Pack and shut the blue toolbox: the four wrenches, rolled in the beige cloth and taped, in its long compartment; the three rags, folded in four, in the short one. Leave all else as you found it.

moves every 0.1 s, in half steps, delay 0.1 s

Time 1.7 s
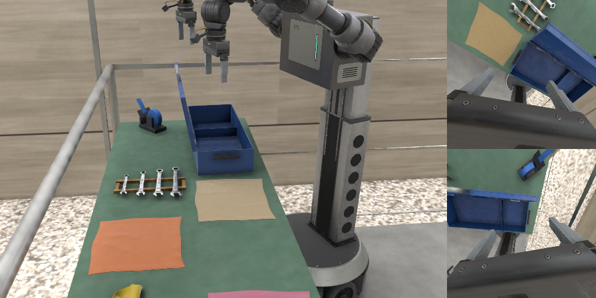C524 R459595740500600500455500590110e493524791 L493603626500600500455500590110e552532610

hold
B500500504
B500500514
B500500528
R501498496 L503500495 B500500542
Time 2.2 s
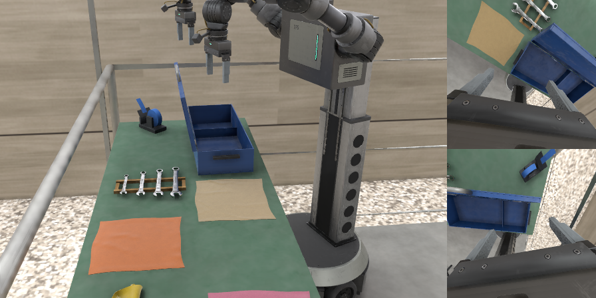C524 R458595737500600500453500588110e492524790 L495603623500600500453500588110e554532609

R502498491 B500500553
B500500562
L503500497 B500500569
B500500574
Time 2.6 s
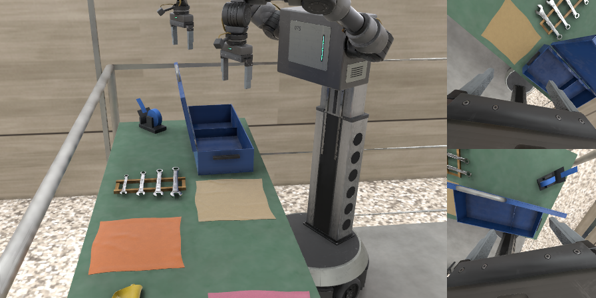C524 R457595710500600500439500579110e482524771 L512603605500600500439500579110e571532602

B500500574
R502500499 B500500574
L502500499 B500500570
B500500563
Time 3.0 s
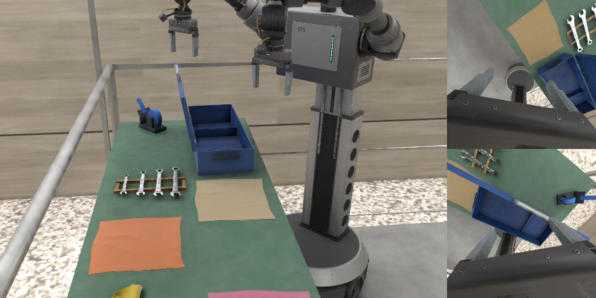C524 R462595677500600500423500564110e473524741 L540603586500600500423500564110e597532596

R501498502 B500500553
B500500541
R497500505 L497498505 B500500529
L495498503 B500500515
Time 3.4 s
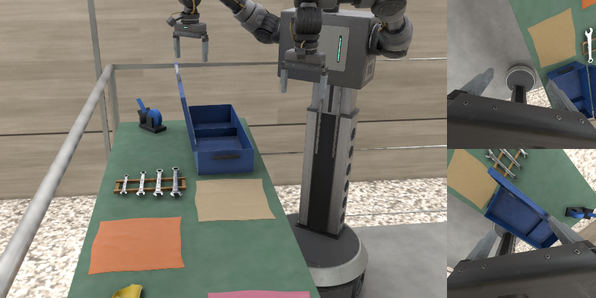C524 R470595655500600500414500552110e471524718 L560603577500600500414500552110e617532595

R495500505 L495500503 B503500504
B512500499
B524500499
B536500500
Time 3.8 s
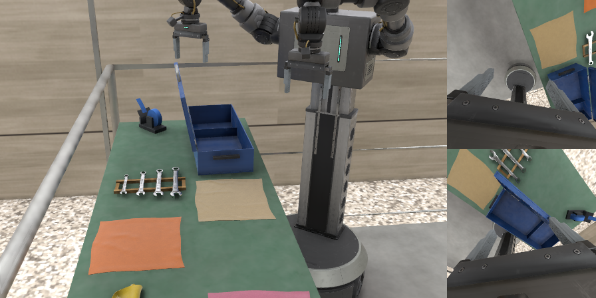C524 R469594652500600500414500550110e470524713 L560602575500600499414500551110e619532594

R497506488 B546500501
B554500501
B559500501
L498498501 B563500500
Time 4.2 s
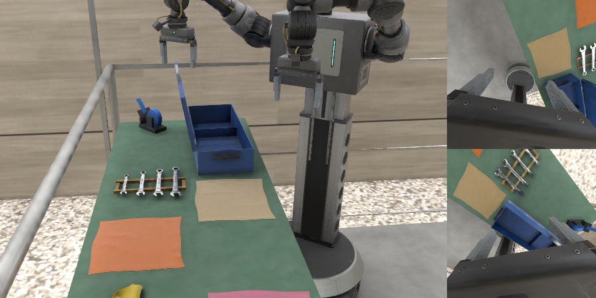C524 R459595633500600500414500550110e460524697 L550603556500600500414500550110e610532578

B563500500
B561500501
B556500501
B550500501
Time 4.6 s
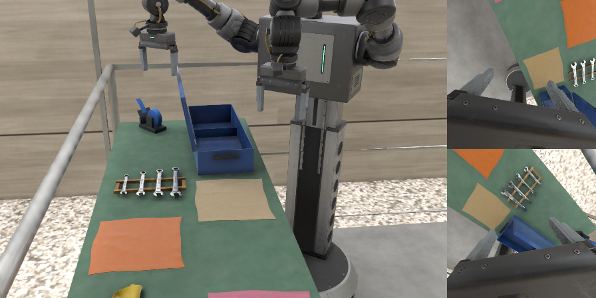C524 R445595609500600500413500550110e447524674 L536603532500600500413500550110e596532555

B540500501
B529500500
B518500500
R504496507
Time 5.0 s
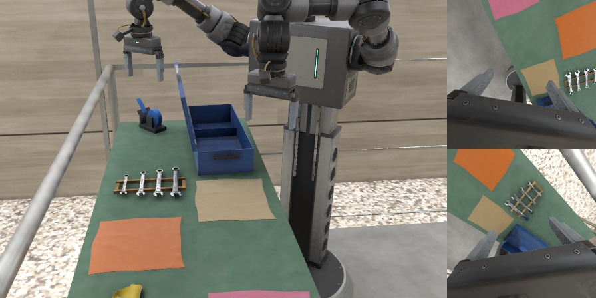C524 R437596595500600500413500550110e438524658 L528604518500600500413500550110e587532539

hold
hold
hold
hold
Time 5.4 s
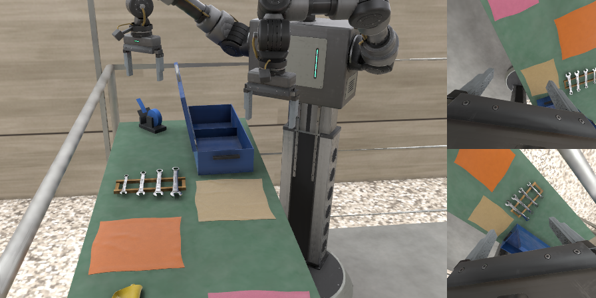C524 R437595595500600500413500550110e437524656 L529603519500600500413500550110e586532538

hold
B500500497
B500500489
B500500478
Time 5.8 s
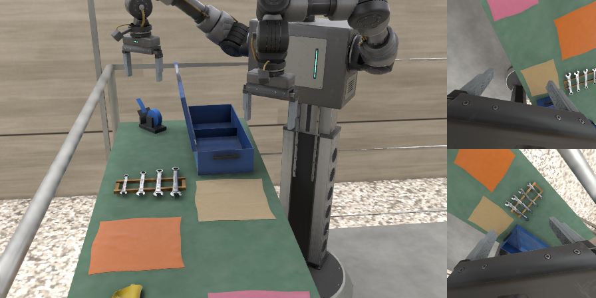C524 R437595595500600500414500550110e437524657 L527603518500600500414500550110e586532538

R499500504 B500500467
L495500503 B500500458
B500500449
R499500502 B500500441
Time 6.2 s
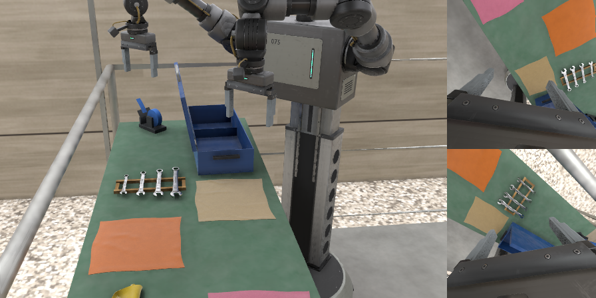C524 R431595611500600500420500559110e437524669 L513603524500600500420500559110e575532537

R499498504 L499498502 B500500435
B500500430
B500500425
B500500421
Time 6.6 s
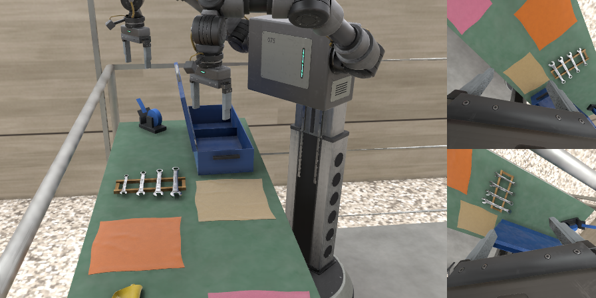C524 R424595641500600500433500574110e442524696 L487603540500600500433500574110e552532540

B500500419
B500500419
B500500421
B500500421
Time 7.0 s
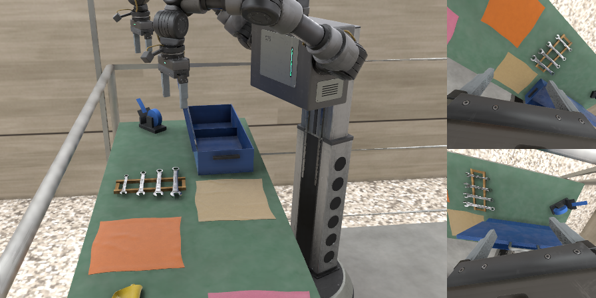C524 R424595678500600500453500588110e455524726 L461603565500600500453500588110e524532549

B500500426
B500500431
B500500438
B500500445
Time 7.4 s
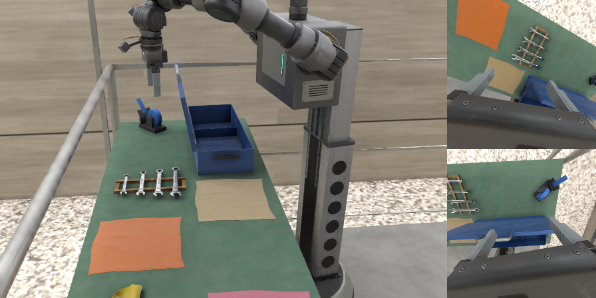C524 R432595711500600500473500596110e473524752 L443603592500600500473500596110e501532564

B500500453
R501500496 B500500462
L501500496 B500500472
L501500496 B500500482
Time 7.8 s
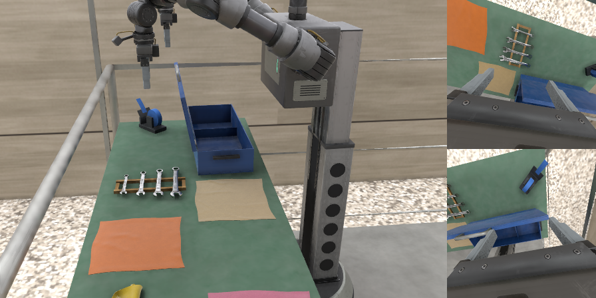C524 R441595729500600500486500599110e488524766 L436603610500600500486500599110e488532576

R498498494 L503500495
L501500496
hold
hold
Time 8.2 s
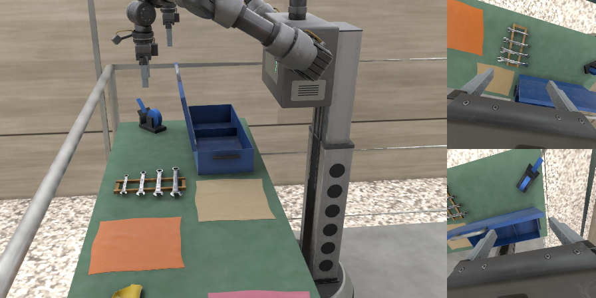C524 R442595731500600500488500599110e491524768 L435603613500600500488500599110e486532578

hold
hold
L503504495500506500500
L507510486502514501495e507494480
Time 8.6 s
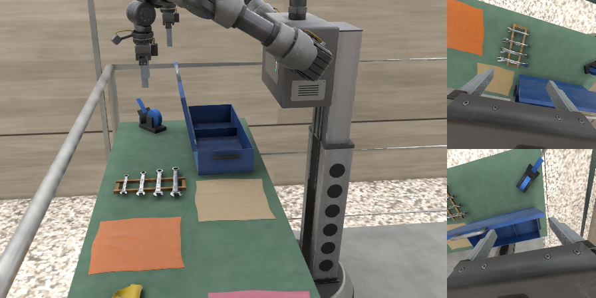C524 R442595731500600500488500599110e491524768 L435603613500600500489500599110e486532578

L509514479502518501500e513488472
L512514476502522501492e515486471
L512516476502526501500e517486469
L514518474502528501496e518486466
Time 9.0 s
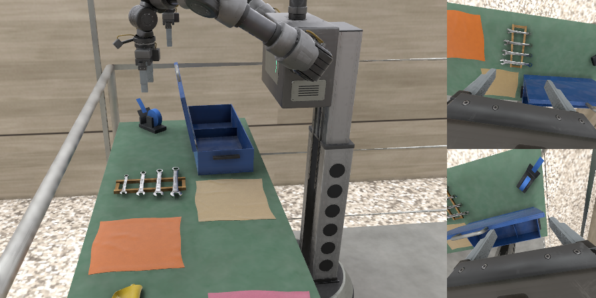C524 R442595731500600500488500599110e491524768 L437606608499600501504499600102e488530573

L515520471502530501500e516494460
L515522469505532503495e513502455
L517524469504534501500
L517526469502536501496
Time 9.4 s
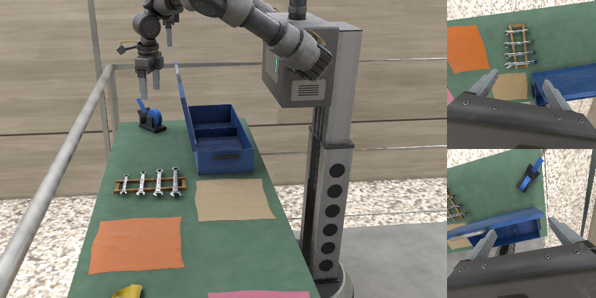C524 R442595731500600500488500599110e491524768 L440611602499600504527496596093e491529564

L518528473503536503500
L519530476503536503495
L518532481502534501500
L516532483502534501495
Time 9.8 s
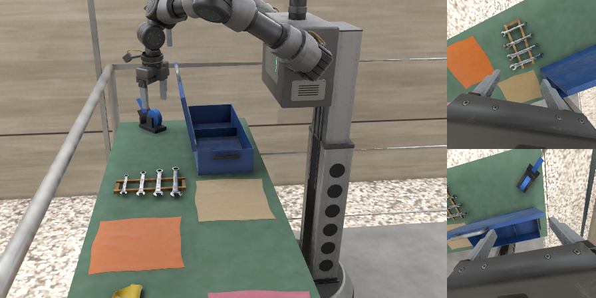C524 R442595731500600500488500599110e491524768 L444617596498600506552495585084e494531555

L516534490502532501500
L515536496502532501494
L516544500502532501500e497516488
L518554504503534503494
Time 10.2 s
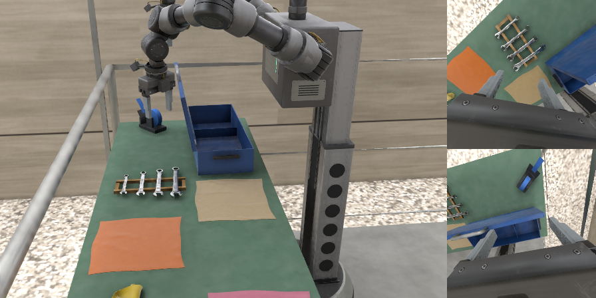C524 R442595731500600500488500599110e491524768 L447625594499600509572495570073e494535550

L520566507503534503500
L522574506503534503492
L522580506503536503500
L522584506503536505494e481562484
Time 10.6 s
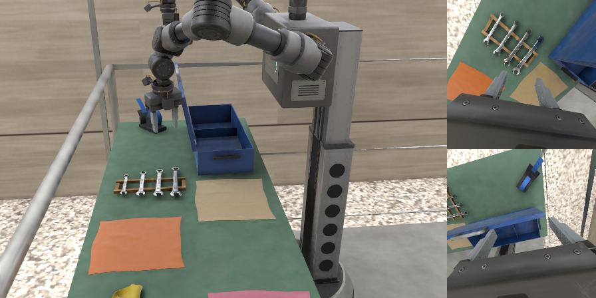C524 R442595731500600500488500599110e491524768 L452640596499599511587495549059e491541548

L523586508502534506500e481566484
L523582508502532506495e483558492
L519574507502530506500e486556493
L517564508503526503497e489560490
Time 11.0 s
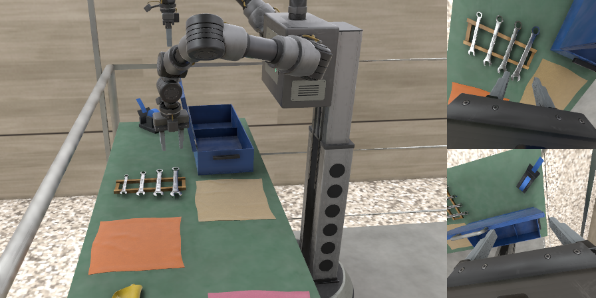C524 R442595731500600500488500599110e491524768 L456658597499599513597498525048e487554546

L514552505501520502500e492554492
L511540501501514502500e496536493
L507520502501508502500e498514499
L502506501
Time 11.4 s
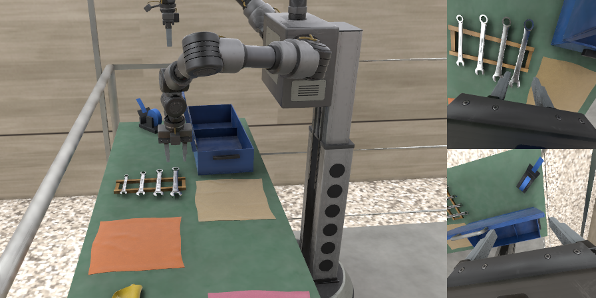C524 R442595731500600500488500599110e491524768 L459669598499599514599500511045e485565544

hold
hold
L498522507500500500494
L493548512500502500488
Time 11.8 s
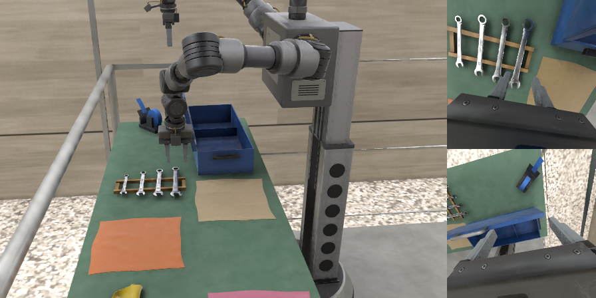C524 R442595731500600500488500599110e491524768 L459669599498599513599500511045e485566544

L488564518
L488568518502502501487
L493562514
L496550509e494552508
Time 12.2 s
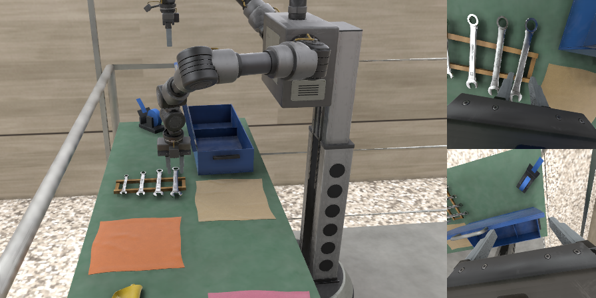C524 R442595731500600500488500599110e491524768 L457683602499599514600500509032e482576549

L500540506e496544507
L501536504e499534504
L499528504
L501520504
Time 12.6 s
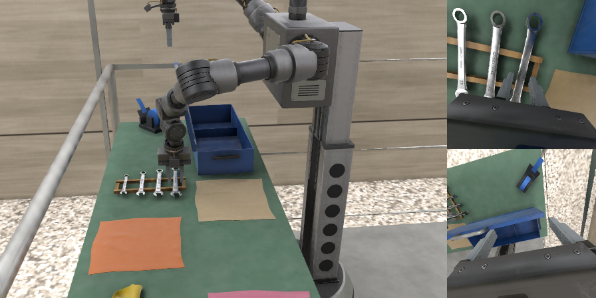C524 R442595731500600500488500599110e491524768 L457692603499599514600500509032e481585550

L501510502
hold
L499500498
hold
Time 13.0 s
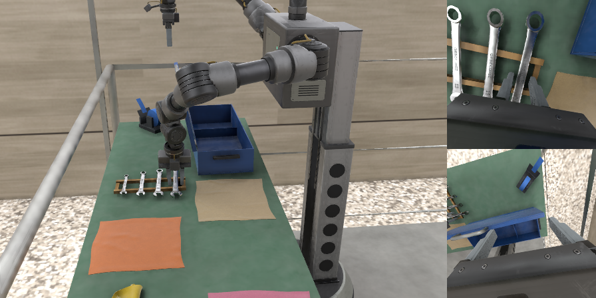C524 R442595731500600500488500599110e491524768 L457694604498599514600500509032e481587551

hold
hold
L500500500500500500468
hold
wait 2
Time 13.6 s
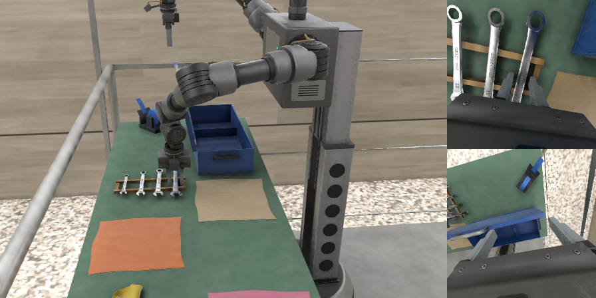C524 R442595731500600500488500599110e491524768 L456694604498599514600500509027e481587551

hold
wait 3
L502490499
L501482498498500501500
L500474494
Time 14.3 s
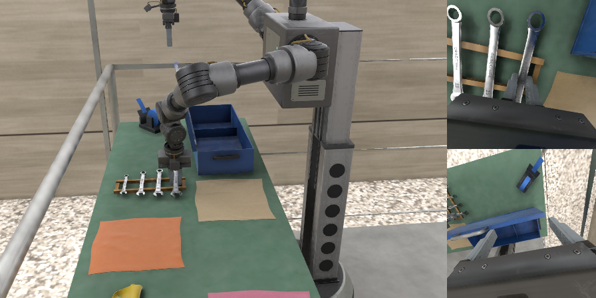C524 R442595731500600500488500599110e491524768 L457693604498599514600500509017e481587551

L502474491
L507476480499500498500
L515480463
L527482437
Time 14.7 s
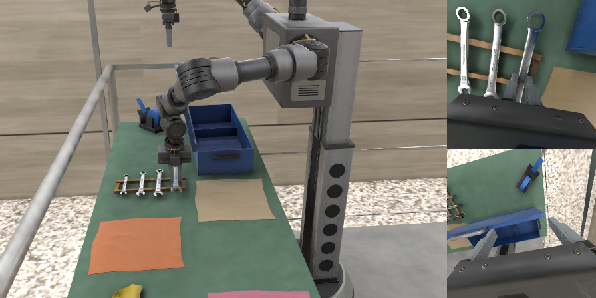C524 R442595731500600500488500599110e491524768 L457688601499599513600500509017e482583548

L537486422
L544490426e550504425
L546494440e548506438
L556498462
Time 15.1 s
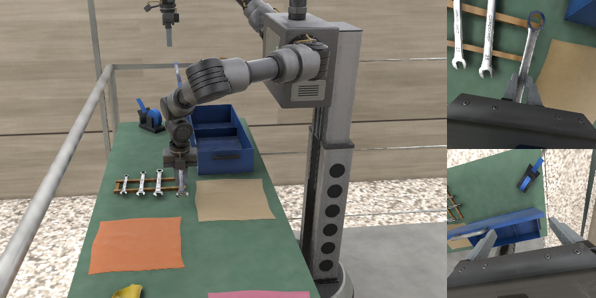C524 R442595731500600500488500599110e491524768 L464685587499599514600500509017e491581534

L567500480
L582502489
L591500492
L596502495
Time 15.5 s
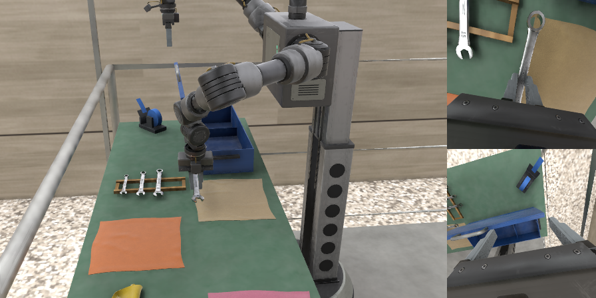C524 R442595731500600500488500599110e491524768 L479685581499599513600500509017e499582524

L598504497e541532468
L589506499e534528472
L577506500
L556506502
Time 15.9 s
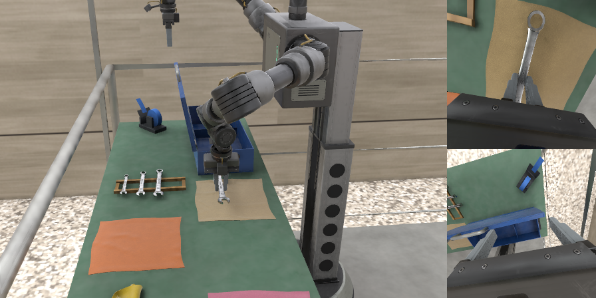C524 R442595731500600500488500599110e491524768 L499686580499599513600500509017e508587517

L542508501
L525514502
L517520502
L513524501
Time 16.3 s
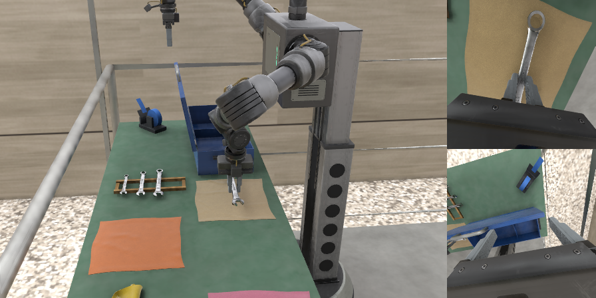C524 R442595731500600500488500599110e491524768 L508688580499599513600500509017e510591516

L509524502
L506522500
L504518501
hold
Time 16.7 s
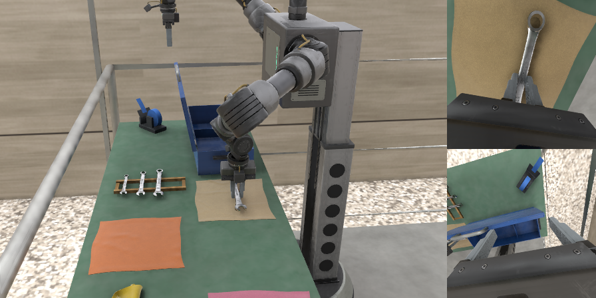C524 R442595731500600500488500599110e491524768 L511694580499599513600500509017e511596516

hold
hold
hold
L502500499501500502506
L502500499501500502514
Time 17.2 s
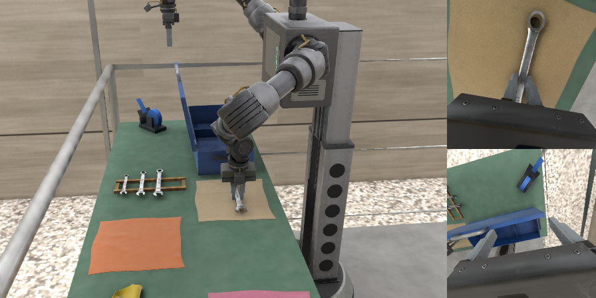C524 R442595731500600500488500599110e491524768 L511695580499599513600500509017e511597516

L500498500500500500509
hold
hold
hold
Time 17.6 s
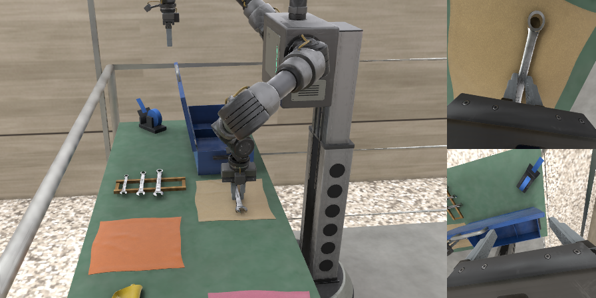C524 R442595731500600500488500599110e491524768 L511695580499599513600500509017e512597516

hold
hold
hold
hold
L500486500
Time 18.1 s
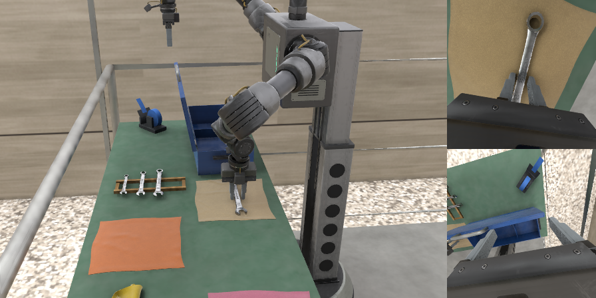C524 R442595731500600500488500599110e491524768 L511695580499599513600500509026e512596516

L500472500
L500464500
L500462500
L492468500
